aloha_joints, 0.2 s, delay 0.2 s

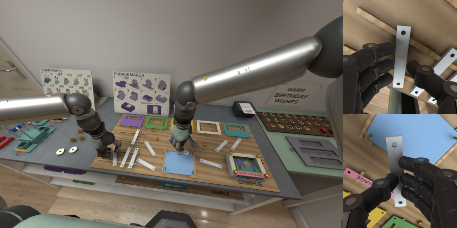R joints 122 7 -119 111 -56 21 61, 442 0 116, 1 0 -100, -65 76 0, 0, tips 0 -10 145, 23 8 147, 0 8 147, -23 8 147. L joints 121 68 -132 126 -73 2 -99, 399 351 55, 0 -1 -100, 45 -89 1, 15, tips 0 18 145, 23 -16 147, 0 -16 147, -23 -16 147. Torso joints 671. Base. Camera 137 11 603, 72 8 -69, 11 -99 0
[2.117, 1.192, -2.301, 2.205, -1.274, 0.037, -1.732, 0.12, 0.000, 0.018, 0.145, 0.023, -0.016, 0.147, 0.000, -0.016, 0.147, -0.023, -0.016, 0.147, 2.127, 0.129, -2.077, 1.940, -0.982, 0.360, 1.069, 0.00, 0.000, -0.010, 0.145, 0.023, 0.008, 0.147, 0.000, 0.008, 0.147, -0.023, 0.008, 0.147, 0.671, 0.000, 0.000, 0.000]

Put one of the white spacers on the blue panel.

[2.117, 1.192, -2.301, 2.205, -1.274, 0.037, -1.732, 0.13, 0.000, 0.018, 0.146, 0.023, -0.016, 0.147, 0.000, -0.016, 0.147, -0.023, -0.016, 0.147, 2.102, 0.205, -2.022, 2.059, -1.043, 0.301, 1.557, 0.00, 0.000, -0.002, 0.141, 0.023, 0.003, 0.145, 0.000, 0.003, 0.145, -0.023, 0.003, 0.145, 0.671, 0.000, 0.000, 0.000]
